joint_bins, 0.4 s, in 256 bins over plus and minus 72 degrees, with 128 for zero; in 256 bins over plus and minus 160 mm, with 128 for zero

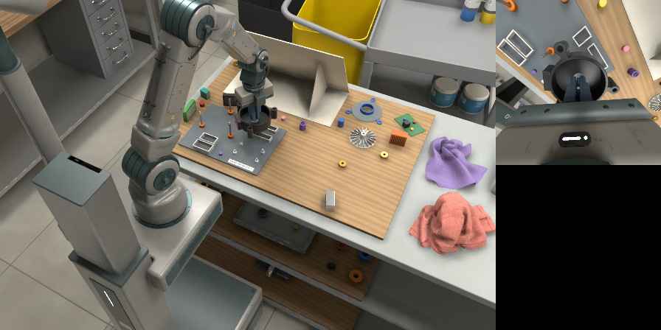R joints 18 23 10 121 -7 36 -62, 471 -72 127, 0 0 -100, 85 -53 0, 6. Torso joints 524. Base. Camera -474 -606 1180, 55 33 -77, 48 -88 -3

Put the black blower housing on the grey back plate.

119 126 144 129 119 131 105 1 128 128 128 128
